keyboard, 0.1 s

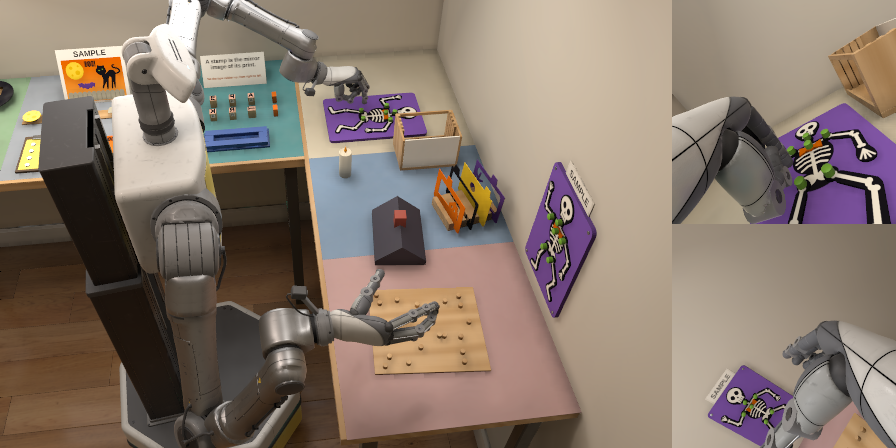R 123 938 669, 68 -3 73, 73 0 -68, 104, tips 9 -10 133, 25 112 135, 7 113 135, -11 113 131. L 74 1183 1538, 45 90 2, -87 44 -22, 0, tips 22 -47 90, 18 -59 135, 6 -47 83, -11 -43 71. Base. Camera 1233, 0 75 66, 100 0 0

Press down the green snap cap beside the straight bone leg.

L> f4 thumb 0 0 -1 index 0 2 0
